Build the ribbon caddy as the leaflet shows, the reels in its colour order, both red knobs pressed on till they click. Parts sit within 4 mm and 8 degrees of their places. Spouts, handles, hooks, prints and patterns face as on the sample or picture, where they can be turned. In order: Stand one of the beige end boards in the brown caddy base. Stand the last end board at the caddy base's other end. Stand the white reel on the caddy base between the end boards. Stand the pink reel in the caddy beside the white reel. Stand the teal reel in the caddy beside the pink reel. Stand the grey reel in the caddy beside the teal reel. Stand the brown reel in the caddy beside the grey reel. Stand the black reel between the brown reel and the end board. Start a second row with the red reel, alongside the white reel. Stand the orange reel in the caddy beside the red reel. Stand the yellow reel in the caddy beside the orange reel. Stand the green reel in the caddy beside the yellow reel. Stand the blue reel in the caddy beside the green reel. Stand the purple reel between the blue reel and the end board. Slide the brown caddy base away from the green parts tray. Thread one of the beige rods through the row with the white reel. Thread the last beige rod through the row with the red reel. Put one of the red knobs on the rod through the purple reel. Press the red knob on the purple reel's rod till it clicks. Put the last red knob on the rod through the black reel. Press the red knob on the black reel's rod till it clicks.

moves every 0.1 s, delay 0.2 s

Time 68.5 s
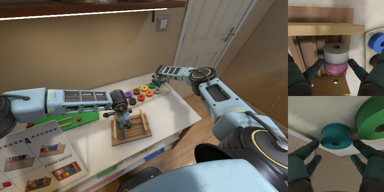C548 R531636422505579561400500508067t518458631i519542632m481541631r481459631e560562324 L471631318496599514475486596112t519592616i519405612m481465631r481535632e419540269

hold
hold
hold
Lm500493500r500507500
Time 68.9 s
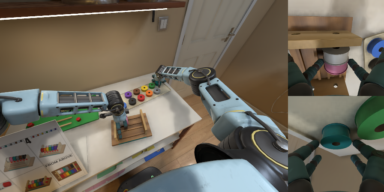C548 R531636422505579561400500508067t518458631i519542632m481541631r481459631e560562325 L467631318496599514475486596112t519592616i519405612m481465631r481535632e417540268

hold
Lm500493500r500507500
Lm500495500r500505500
Lm500498500r500502500
Lm500499500
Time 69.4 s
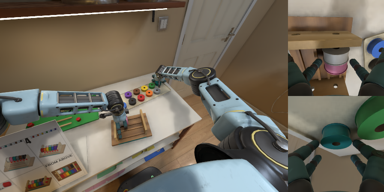C548 R531636422505579561400500508067t518458631i519542632m481541631r481459631e560562325 L467631318496599514475486596112t519592616i519405612m481460631r481540632e417540268

Lm500501500r500499499
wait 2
Rt500505500i500491500m500495500r500504500 L499490498
L499479499
Ri500496499m500495500r500504500 L500470500500499499500
Rt500505500i500496499m500495500r500505500 L501467503501498498500
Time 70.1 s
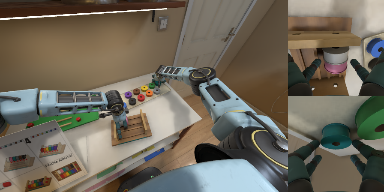C548 R531636422505579561400500508062t518461631i519539632m481540631r481460631e560562324 L467629318496599514475486596112t519592616i519405612m481458631r481541631e417540267

Rt500505500m500495500r500505500 L503469511503496494500
R499497498r500505500 L505472519504495491500
R499489498t500503499i500493499m500495499r500505499 L506477525505493489500
R499479497t500507498i500486498m500489498r500511498 L506480528506493488500
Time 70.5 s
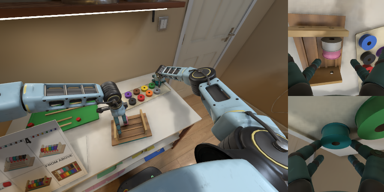C548 R531636422505579561400500508053t518465631i519535631m481534631r481465631e560562325 L468619320500599516471485595112t519592616i519405612m481458631r481541631e415535265

R496468494500498502500t500510498i500481497m500485497r500515497 L507481529507492487500
R490462488498494506500i500483497r500512498 L507481529507492487500
R481460480496489511500t500511499 L507481529507492487500
R473461472495483516500t500509499i500488498m500501500r500499500 L507481529507492487500
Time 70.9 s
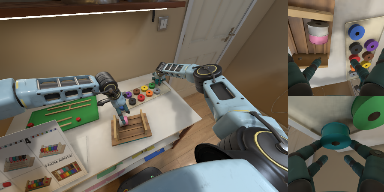C548 R530629421503579561400499507050t518466631i519533631m481523629r481476630e563559324 L471611331512597523461484590112t519592616i519405612m481458631r481541631e413536265

R467462467494480520500t500507500i500490499m500505502r500495501 L508481529507491487500
R464462465493478521500t500505499i500492499m500507502r500493501 L508481529507491487500
R462461465493477522500t500504500i500493500m500507502r500493502 L507481529507492487500
R462462465493477522500i500494499m500506501r500494501 L507481529507492487500
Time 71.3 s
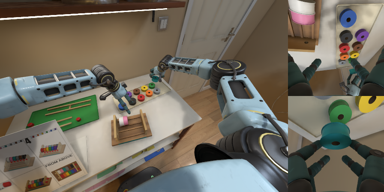C548 R521615412477581554403480489051t518466631i519533631m481522629r481477629e575553322 L474605342524592532449484584112t519592616i519405612m481458631r481541631e413538265

R462462465492477523500t500504500 L507482529507492487500
R462463465492477523500t500503500i500495499m500503500r500497500 L508482529507492487500
R463464465493477522500 L508482529507491487500
R464466467494478521500i500495500m500502501r500498501 L508482529507491487500
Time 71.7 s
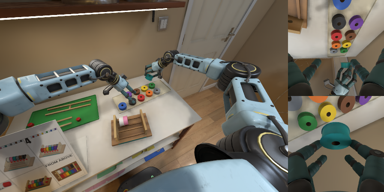C548 R507603400445575536417455467052t518466631i519534631m481528630r481471631e583553318 L476598353534584542439486578112t519592616i519405612m481458631r481541631e414541267

R467472469494481519500t500504499i500493499m500499500r500501500e494507503 L508485529507492487500
R470481472495484516500t500506499i500491499m500497500r500503500e492506504 L510489528507493488500
R476492478496489511500i500490499m500496499r500504499 L512500526505495492500
R483501484i500491499r500502500 L514510522503497495500
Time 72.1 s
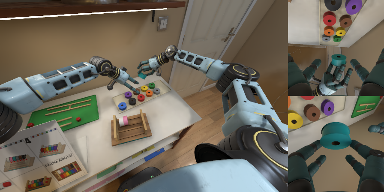C548 R495592389422561515440435454052t518466631i519534631m481529631r481470631e583555318 L480593364542575551430491570112t519592616i519405612m481458631r481541631e417544269

R490504490t500504500i500492499m500501500r500499500 L513515517
Ri500494499 L511515512
Rt500503500r500497500 L506510506
Ri500495499m500502500
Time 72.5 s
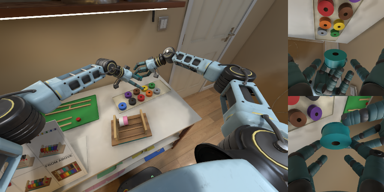C548 R489591383417556507448429452052t518466631i519534631m481527630r481472631e582557318 L484596372544571555427493568112t519592616i519405612m481458631r481541631e425549272

Ri500495500m500502501
hold
Rt500505499i500492499m500499500r500501500
Rt500506500i500491499m500497500r500503500
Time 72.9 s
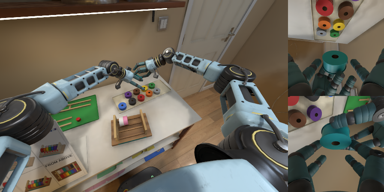C548 R489592383417556507448429452052t518465631i519534631m481529631r481470631e582557319 L485598374544571555427493568112t519592616i519405612m481458631r481541631e428552273

Rm500497499
Rt500505500i500492499m500499500r500501500
Rt500504500i500493499m500501500r500499500 L499498497
Rt500503499i500494499m500502500r500498500
Rm500502500r500498500
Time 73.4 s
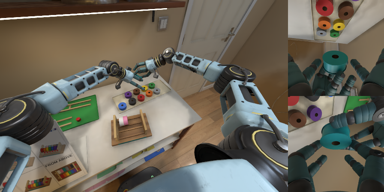C548 R489592383417556507448429452051t518466631i519534631m481527631r481472631e582557319 L485598373544571555427493568112t519592616i519405612m481458631r481541631e428552273

Ri500495499m500502500r500498500
Rt500503500m500502500
Rt500504500i500494499m500499500r500500501
Rt500506500i500491499m500497500r500503500 Lm500507500r500494500
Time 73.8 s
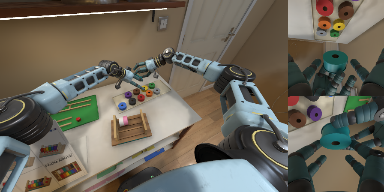C548 R489592383417556507448429452052t518465631i519534631m481529631r481470631e582557319 L485597373544571555427493568112t519592616i519405612m481458631r481541631e428551273

Rt500507499i500489498m500495499r500505499
Ri500490499 Lm500507500r500494500
Rt500505499i500492499m500499499r500501499 Lm500506500r500495500
Ri500493499m500502500r500498500 Lm500507499r500495500
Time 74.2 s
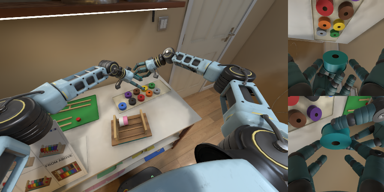C548 R489592383417556507448429452051t518466631i519534631m481526630r481472630e582557319 L485597373544571555427493568112t519592616i519405612m481463631r481537631e428551273

Rt500503500i500494500m500503501r500497501 Lr500495500
Rm500503501r500496501
Ri500495500m500503501
Lr500496500
Rt500503500m500502500r500498500
Rr500499500
Rt500504500i500494499m500499500r500501500
Rt500505500i500491499m500497500r500503500
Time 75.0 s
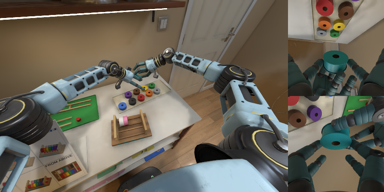C548 R489592383417556507448429452052t518466631i519534631m481530631r481469631e582557319 L485597373544571555427493568112t519592616i519405612m481464631r481534631e428551273

Rt500506499i500489498m500495499r500505499
Rt500503500i500495500m500498500r500502500
Rt500499500i500501500m500502500r500498500
Rt500497500i500503500m500506500r500494500
Rt500495500i500505500m500508500r500492500
Rt500492500i500508500m500513501r500488501
Rt500495500i500506500
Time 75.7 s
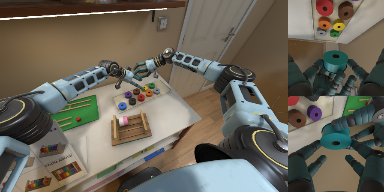C548 R489592383417556507448429452055t518464631i519536631m481530631r481469631e582557319 L485597373544571555427493568112t519592616i519405612m481465631r481534631e428551273

Rm500508500r500493500
hold
R503495501 L498502494500500501500
R509489506501499500500 L494507487499501502500
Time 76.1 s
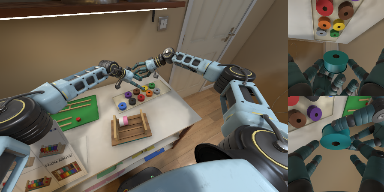C548 R489592383417556507448429452067t518458632i519542631m481541631r481459631e582557319 L485597373544571555427493568112t519592616i519405612m481465631r481534631e428551273

R519492511505496497500 L490511474497504507500
R530506513513489493500 L488512459493508514500
R539526512521482488500 L488512444489512521500e482473491
R544543509527477485500 L488513432486515526500
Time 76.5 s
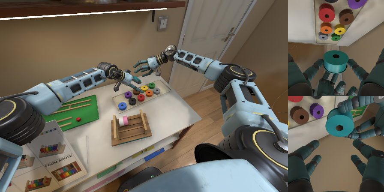C548 R493590386418557506448432448067t518458631i519542631m481542631r481458631e582556319 L483600368542574553429491570112t519592616i519405612m481465631r481534631e424550272

R545553506530475483500 L487514425484516529500
R544557504531475483500 L486515423484517530500
R540554503528476483500 L487514428484516529500
R534547503525479485500 L488512437486514526500
